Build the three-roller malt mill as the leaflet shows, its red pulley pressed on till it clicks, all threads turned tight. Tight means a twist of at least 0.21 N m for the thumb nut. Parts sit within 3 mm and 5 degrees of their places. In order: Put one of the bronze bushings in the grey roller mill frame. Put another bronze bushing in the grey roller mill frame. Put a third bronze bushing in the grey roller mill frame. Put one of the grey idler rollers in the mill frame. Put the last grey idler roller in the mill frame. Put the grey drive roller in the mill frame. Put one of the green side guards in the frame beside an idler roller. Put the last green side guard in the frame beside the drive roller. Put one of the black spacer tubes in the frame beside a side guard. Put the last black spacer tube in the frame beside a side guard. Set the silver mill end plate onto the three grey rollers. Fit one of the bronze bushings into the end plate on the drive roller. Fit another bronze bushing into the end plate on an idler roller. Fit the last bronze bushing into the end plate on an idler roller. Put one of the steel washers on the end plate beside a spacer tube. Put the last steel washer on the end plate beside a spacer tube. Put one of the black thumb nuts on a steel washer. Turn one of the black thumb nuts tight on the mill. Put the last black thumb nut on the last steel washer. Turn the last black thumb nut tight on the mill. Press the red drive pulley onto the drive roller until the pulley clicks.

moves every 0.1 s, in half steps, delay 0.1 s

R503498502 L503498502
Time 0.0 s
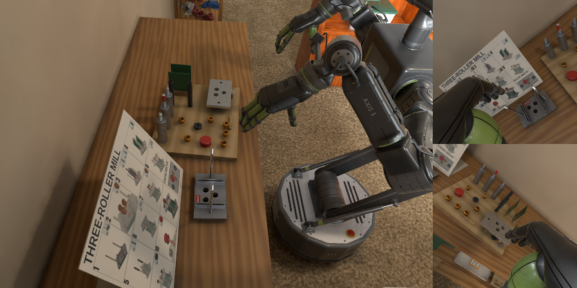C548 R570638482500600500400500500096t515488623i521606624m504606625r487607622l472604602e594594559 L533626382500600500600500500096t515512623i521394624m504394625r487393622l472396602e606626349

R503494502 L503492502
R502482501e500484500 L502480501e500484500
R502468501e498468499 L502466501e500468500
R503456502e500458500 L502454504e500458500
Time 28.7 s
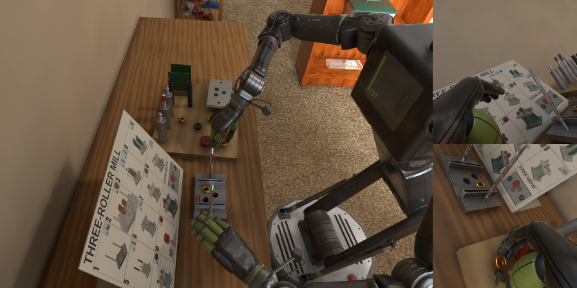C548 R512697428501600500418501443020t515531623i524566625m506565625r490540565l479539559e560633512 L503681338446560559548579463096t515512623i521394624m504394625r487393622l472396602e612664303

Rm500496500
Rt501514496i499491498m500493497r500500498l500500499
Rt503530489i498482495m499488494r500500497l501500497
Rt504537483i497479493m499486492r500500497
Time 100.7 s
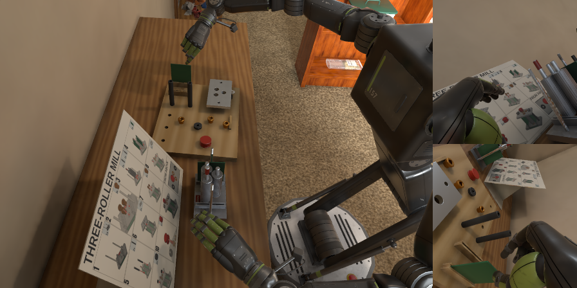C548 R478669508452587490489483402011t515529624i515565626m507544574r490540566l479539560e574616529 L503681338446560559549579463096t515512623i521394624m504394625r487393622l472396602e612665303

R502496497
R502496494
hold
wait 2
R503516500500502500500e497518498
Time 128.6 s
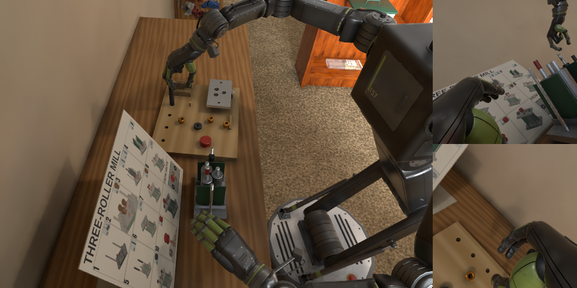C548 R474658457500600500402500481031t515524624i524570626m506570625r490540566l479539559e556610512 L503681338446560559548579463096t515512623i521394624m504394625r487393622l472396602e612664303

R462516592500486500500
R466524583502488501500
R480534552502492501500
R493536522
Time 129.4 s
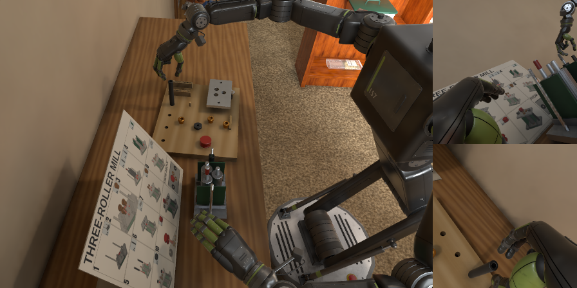C548 R463668481501600500405501470031t515524624i524570626m506570625r490540566l479539559e558615514 L503681338446560559548579463096t515512623i521394624m504394625r487393622l472396602e612665302

hold
R502498497
hold
hold
hold
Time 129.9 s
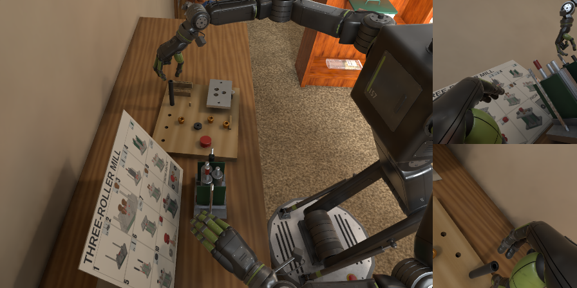C548 R463668480501600500405501470031t515524624i524570626m506570625r490540566l479539559e558615514 L503681338446560559548579463096t515512623i521394624m504394625r487393622l472396602e612665302

R504514498
R502528497t500506500i500493500m500494500
R501530498502500501500t500512500i500488500m500488500
R502522501
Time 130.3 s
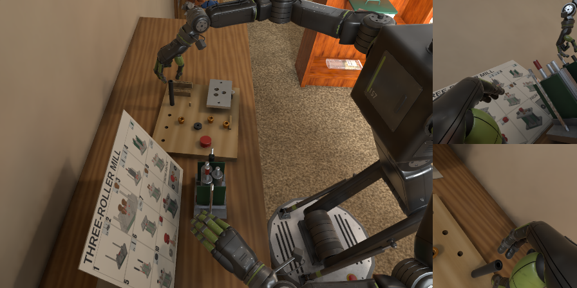C548 R464671480501600500405501470029t515525624i524569626m506569625r490540566l479539559e557617513 L503681338446560559548579463096t515512623i521394624m504394625r487393622l472396602e612665302

R503512500t501508498i499495498m500496498r500500499
Rt502520493i498490496m500492496r500500497l500500498
Rt504531485i497485493m499486492l501500497
R503498500t503529487m499486494r500500497
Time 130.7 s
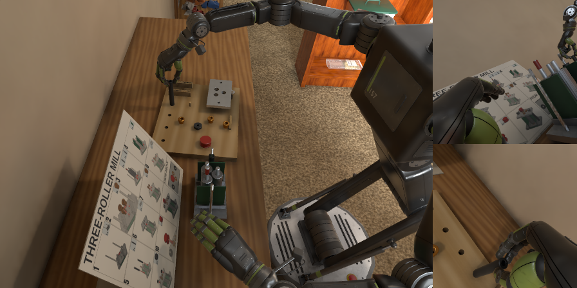C548 R464674480500600501405501470010t515535623i524560625m506560624r490540565l478539559e557618513 L503681338446560559548579463096t515512623i521394624m504394625r487393622l472396602e612665302

Rt502520492i497489496m500489495r500500497l501501498
Rr500500497l501500498
Rr500500497l500500498
Rr500500497l500500498
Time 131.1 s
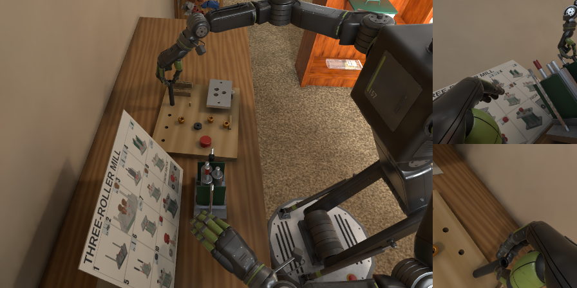C548 R464674480500600501405500470008t515536623i524559625m506560624r490540561l479540555e557618513 L503681338446560559548579463096t515512623i521394624m504394625r487393622l472396602e612665302

hold
Rt501518492i498489496m499490495r500501498l500501498
R503494500
R503474500
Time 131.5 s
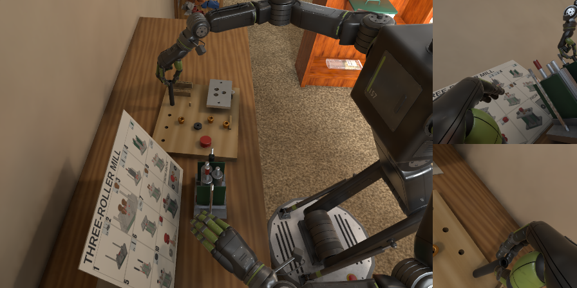C548 R464674480500600501405500470008t515536623i523559625m505560624r490540558l479541553e557618513 L503681338446560559548579463096t515512623i521394624m504394625r487393622l472396602e612665302

R502450497r499501499l500501499
R509430479t502520492
R517424458e494464498
R526434431i498489496m501489495r500501499l500500499
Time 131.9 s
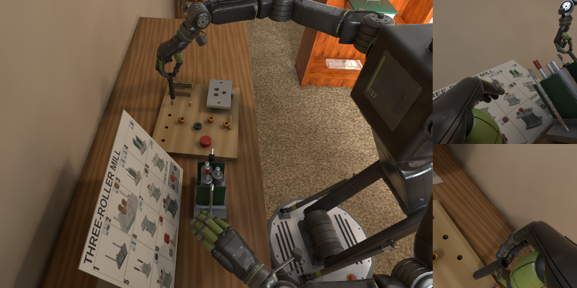C548 R464663477500600501405500470008t515536623i523559625m505560624r490541557l478542552e558615514 L503681338446560559548579463096t515512623i521394624m504394625r487393622l472396602e612665302

R530452412t502523490i498487495m501488494
R532462401t502525489i498486495m500487494r500502499
R532468401t503528487i497485494m499485493
R534470400t503529486m499484492
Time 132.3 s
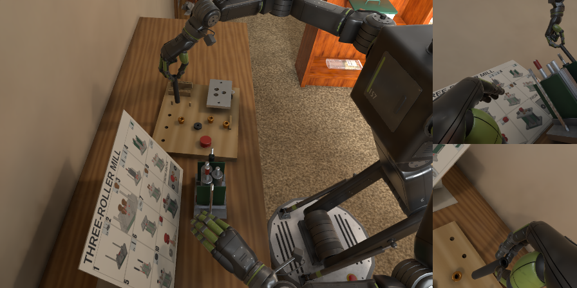C548 R471653457500600501405500470007t514537623i524558625m506560624r490543556l478542551e556609511 L503681338446560559548579463096t515512623i521394624m504394625r487393622l472396602e612665302

R534472400e477482464
R534470400499500502500t503527487m500485492e473478456
R534472400t503526488i497487494m500485493e474476452
R536476401
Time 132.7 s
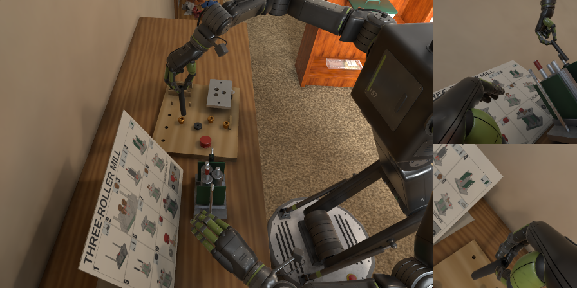C548 R478648435499600501405500470007t514537623i524558625m506561624r490543556l478542551e551605504 L503681338446560559548579463096t515512623i521394624m504394625r487393622l472396602e612664303

R534468400t503525489i497488495m499486493
R533470402t504524489
R535472403t504524490
R535472403e481476427
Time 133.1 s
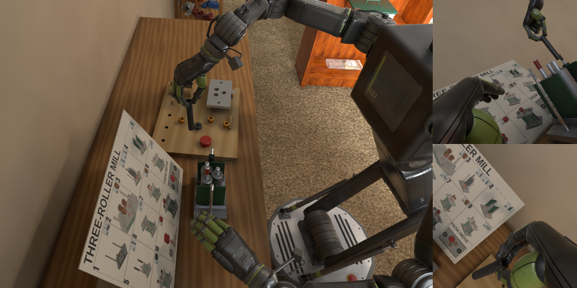C548 R486642413499600501405500470008t514537623i523558624m506561624r490543556l478542551e545601491 L503681337446560559548579463096t515512623i521394624m504394625r487393622l472396602e612665302

R533472402
R535472403500500503500
R535472403
R535474403
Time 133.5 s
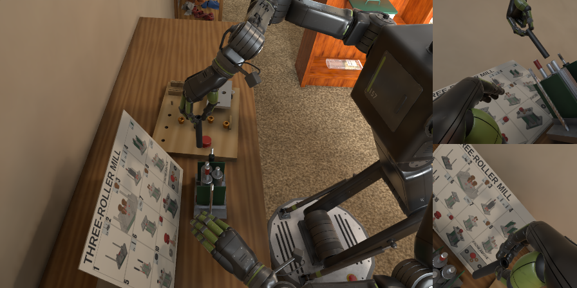C548 R493636391498600501405499470008t514536623i523558624m505560624r490543556l478542551e542596474 L503681337446560559548579463096t515512623i521394624m504394625r487393622l472396602e612664302

R535478403e504478407
R535486403
R531496410
R523516442
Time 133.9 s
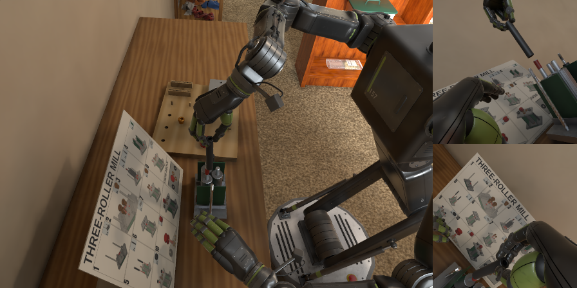C548 R500633369498600501405499470008t514536623i523558624m505560624r490543556l478542551e543592454 L503681337446560559548579463096t515512623i521394624m504394625r487393622l472396602e612665302

R511530476
R502522497
hold
R503498502
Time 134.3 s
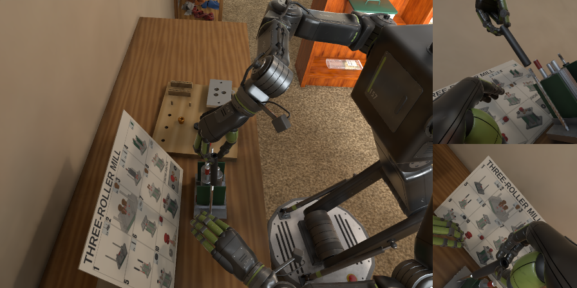C548 R502637363498600501405499470008t514536623i523558624m505560624r490543556l478542551e543595446 L502681337446560559549579463096t515512623i521394624m504394625r487393622l472396602e612665302

hold
hold
hold
R501498506
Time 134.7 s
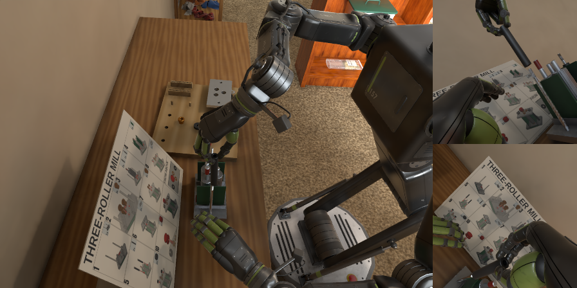C548 R502637363498600501405498470008t514536623i523558624m505560624r490543556l478542551e543595446 L503681337446560559548580463096t515512623i521394624m504394625r487393622l472396602e612665302

R499498507
hold
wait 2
R500500503
R499502502
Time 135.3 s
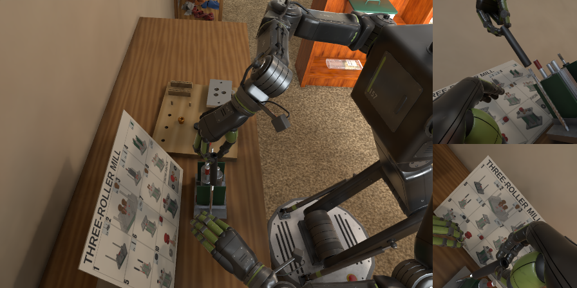C548 R502637363498600501405498470008t514536623i523558624m505560624r490543556l478542551e543595446 L503681337446560559548579463096t515512623i521394624m504394625r487393622l472396602e612665302

R499506502
R500508503
R500508503
R503508502
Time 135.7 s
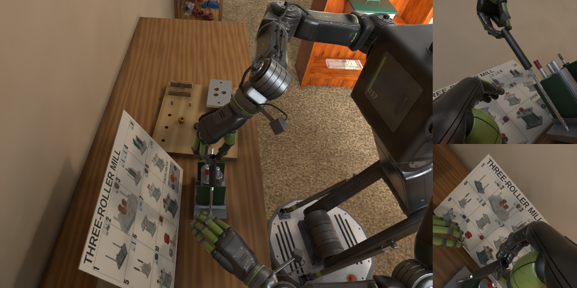C548 R501639363498600501405498470008t514536623i523558624m505560624r490543556l478542551e543596446 L503681337446560559548579463096t515512623i521394624m504394625r487393622l472396602e612665302

R503506502
hold
Rt503524490i499488496
hold
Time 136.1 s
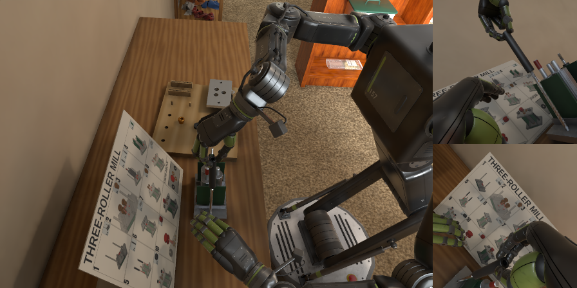C548 R501641363498600501405498470008t514536623i523558624m505560624r490543556l478542551e543597446 L503681337446560559548579463096t515512623i521394624m504394625r487393622l472396602e612665302

R503500502
R503514502503500500500t502522490i497490496
R504532501504500501500t502521491i497491496m500487494
R507548501507500501500t502520492
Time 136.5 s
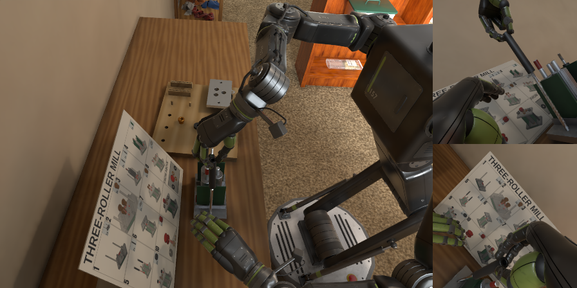C548 R501642363498600502405499470007t514537623i525558625m506561624r490543556l478542551e543598446 L503681337446560559548579463096t515512623i521394624m504394625r487393622l472396602e612665302

R507558501509500502500t502519492m500488494
R504562501507500501500t502520492
R503564502506500499500e500544487
R502562504504500501500t503522491m499487494e500544487
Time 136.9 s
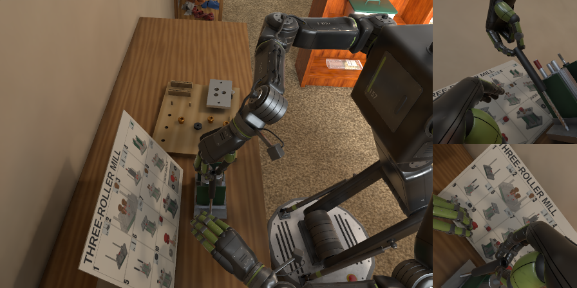C548 R502655363498600507405500470008t514536623i524558624m506561624r490543556l478542551e543604443 L503681337446560559548579463096t515512623i521394624m504394625r487393622l472396602e612665302

R502560504504500501500e503550490 Le498500503
R503556502e503554492
R503550502
R502536504
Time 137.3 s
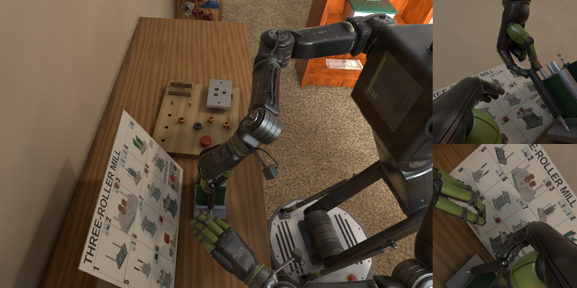C548 R502669363498599510405501470007t514536623i524558624m505560624r490543556l478542551e543614442 L503681337446560559548579463096t515512623i521394624m504394625r487393622l472396602e612665302

R502522504t502517493i498492497m500490495
R503510502t501506498i499497499m500497498
Rt500499500i500501500m500501500
Rt500497500i500503500m500503500
